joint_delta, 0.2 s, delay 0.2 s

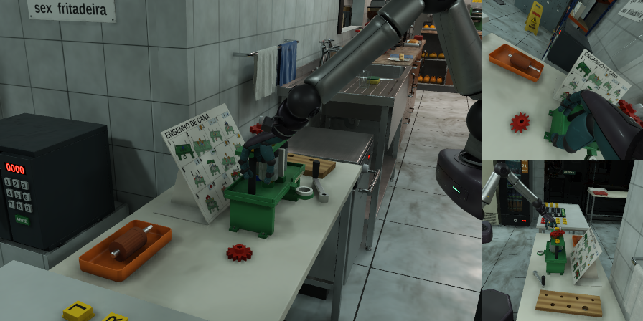R joints -10 35 -5 98 -51 28 86, 615 2 947, 0 0 -100, 81 -59 0, 43, tips 15 18 125, 24 76 125, 6 76 126, -10 41 66, -22 39 60. Torso joints 692. Base. Camera 612 1075 1380, 4 -94 -34, -100 -5 1

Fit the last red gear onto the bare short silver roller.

R417686422418441424655501t500500500m500500500r500500500l500500500 B500500500
